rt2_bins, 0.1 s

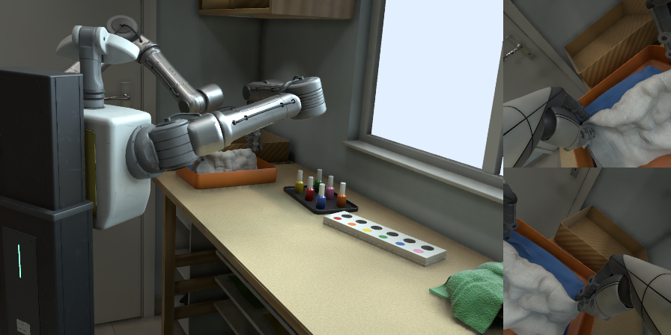R 709 -112 106, -5 -7 -100, 57 82 -9, 0, tips 18 48 134, 28 57 136, 6 52 134, -11 51 131. L 543 -5 88, -5 -7 -100, -57 -81 9, 0, tips 20 -55 132, 24 -70 134, 6 -59 136, -11 -61 131. Base. Camera -917 -1008 517, 85 47 -25, 50 -87 5

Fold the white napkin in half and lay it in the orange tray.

0 130 132 125 128 128 128 254 128 128 128 128 128 128 128 128 128 128 128 128 130 131 125 128 128 128 255 128 128 128 128 128 128 128 128 128 128 128 128 128 128 128
